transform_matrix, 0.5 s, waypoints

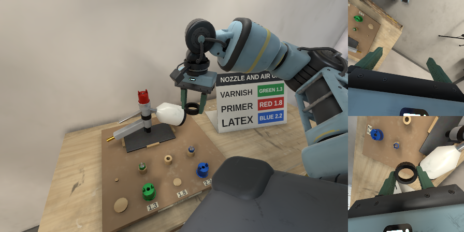R 425 -384 195, 0 0 -100, 96 29 0, 51. L 390 185 419, 0 0 -100, 0 100 0, 110. Base. Head -46 38. Camera 195 -62 458, 56 -57 -61, -71 -70 0
right matrix: -0.294 0.956 -0.003 0.425 0.956 0.294 -0.003 -0.384 -0.002 -0.003 -1.000 0.195; gripper: 0.051
left matrix: -1.000 0.000 0.000 0.390 0.000 1.000 0.000 0.185 0.000 0.000 -1.000 0.419; gripper: 0.110
base: 0.000 0.000 0.000
head: -0.794 0.655

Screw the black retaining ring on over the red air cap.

right matrix: -0.966 0.259 -0.004 0.495 0.259 0.966 -0.002 -0.340 0.003 -0.003 -1.000 0.263; gripper: 0.041
left matrix: -1.000 0.000 0.000 0.390 0.000 1.000 0.000 0.186 0.000 0.000 -1.000 0.419
